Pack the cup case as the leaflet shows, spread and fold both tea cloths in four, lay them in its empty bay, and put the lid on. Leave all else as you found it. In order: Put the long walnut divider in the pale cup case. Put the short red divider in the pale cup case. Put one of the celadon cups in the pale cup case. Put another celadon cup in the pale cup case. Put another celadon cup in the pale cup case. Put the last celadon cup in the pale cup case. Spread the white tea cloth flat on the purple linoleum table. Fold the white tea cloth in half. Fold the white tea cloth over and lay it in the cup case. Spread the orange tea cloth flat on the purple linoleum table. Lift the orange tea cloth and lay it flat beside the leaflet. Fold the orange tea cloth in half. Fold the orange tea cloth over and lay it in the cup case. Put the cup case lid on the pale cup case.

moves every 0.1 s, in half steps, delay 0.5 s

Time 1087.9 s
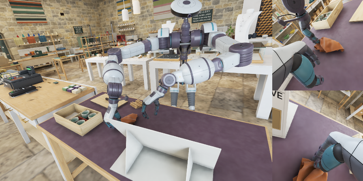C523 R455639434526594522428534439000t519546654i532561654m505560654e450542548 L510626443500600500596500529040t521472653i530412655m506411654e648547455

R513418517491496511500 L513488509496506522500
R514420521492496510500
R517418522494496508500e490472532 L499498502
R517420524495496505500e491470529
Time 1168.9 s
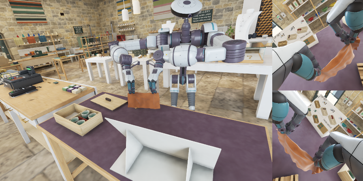C523 R481603489500600500506500400000t519550653i530561654m506560654e440531622 L521603482500600500543500590000t519448652i526436655m506441654e636540456

hold
hold
hold
hold
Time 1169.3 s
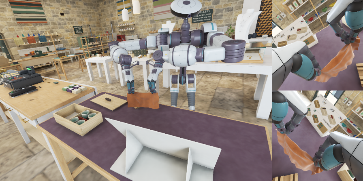C523 R480603490500600500506500400000t519550653i530561654m506560654e440531622 L520603482500600500543500590000t519448652i526436655m506441654e636540456

hold
hold
hold
hold
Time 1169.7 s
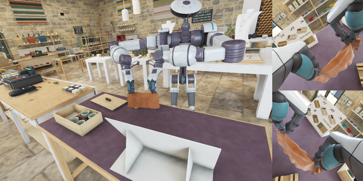C523 R480603490500600500506500400000t519550653i530561654m506560654e440531622 L520603482500600500543500590000t519448652i526436655m506441654e636540456

hold
hold
hold
hold
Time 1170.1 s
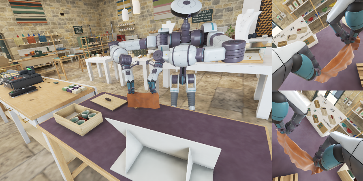C523 R480603490500600500506500400000t519550653i530561654m506560654e440531622 L520603482500600500543500590000t519448652i526436655m506441654e636540456

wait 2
R496528478504500501500 L496528478506500498500
R492556457511500501500 L492556457510500497500
R492572440515500500500 L489572439513498494500e511534503
R490564432513500501500 L488568433513500494500e505526503
R489554430511500501500 L487556431511500495500e505520503
R487546431509500502500e503492398 L489548428510500497500e505522503
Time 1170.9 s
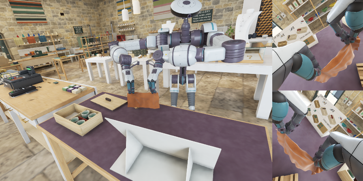C523 R480603490500600500506500400000t519550653i530561654m506560654e440531622 L520603482500600500543500590000t519448652i526436655m506441654e636540456

R487530423507500502500 L487532423506500498500e501514502
R488528418507500502500 L486528417506500498500e497512503
R487524414507500502500 L485526415506500498500e493510504
R485526415506500500500 L485526415506500498500e489508505
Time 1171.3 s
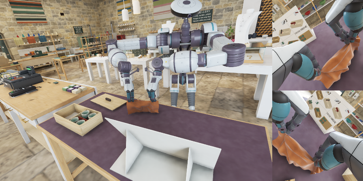C523 R478616478500600510506510401000t519550653i530561654m506560654e438526604 L518616470505599509543490590000t519448652i526436655m506441654e637546457

R487530423506500500500 L487530423506500498500e485512504
R487530431505500503500 L487534431506500498500e481516505
R491530444505500503500 L489532445506500498500e481516507
R492530457504500501500 L492532457504500499500e482516509
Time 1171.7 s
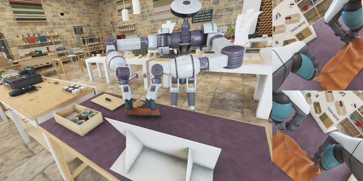C523 R475623463499599516506516401000t519550653i530561654m506560654e439524583 L515623455508599514543484589000t519448652i526436655m506441654e637549457

R494532464504500501500 L494532464504498499500e484516509
R493534469504500501500 L493534467504500499500e480518510
R495536466507500502500 L493536469506500498500e478518510
R495532468 L495532466504500499500
